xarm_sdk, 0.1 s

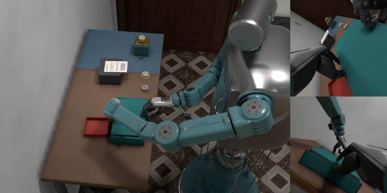R 431 20 922, 57 24 -78, 81 0 59, 7, tips 14 34 123, 15 67 126, 6 44 74. L 589 20 901, 21 0 -98, -5 100 -1, 12, tips 13 -28 124, 15 -67 125, 7 -43 72. Base. Camera 349 962 2213, 6 -63 -77, -100 -9 0
right.set_servo_cartesian([430.8, 19.8, 922.3, 143.0, -11.3, 98.1])
right.set_gripper_position(61)
right.move_thumb(14.2, 33.7, 123.4)
right.move_index(14.7, 67.1, 125.7)
right.move_middle(6.4, 44.0, 73.7)
left.set_servo_cartesian([589.0, 20.1, 901.5, -179.6, 12.2, -177.0])
left.set_gripper_position(110)
left.move_thumb(12.9, -27.7, 124.4)
left.move_index(15.3, -67.1, 125.3)
left.move_middle(6.7, -43.0, 72.4)
base.move(0.0, 0.0, 0.0)

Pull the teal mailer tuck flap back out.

right.set_servo_cartesian([434.0, 20.2, 925.2, 150.7, -12.1, 96.6])
right.set_gripper_position(120)
right.move_thumb(15.3, 27.5, 124.1)
right.move_index(15.3, 67.4, 126.0)
right.move_middle(6.0, 44.3, 73.4)
left.set_servo_cartesian([588.9, 19.9, 900.4, -179.6, 12.2, -177.0])
left.set_gripper_position(108)
left.move_thumb(14.9, -27.7, 124.0)
left.move_index(15.3, -67.2, 125.3)
left.move_middle(6.7, -43.0, 72.6)
base.move(0.1, 0.1, 0.0)
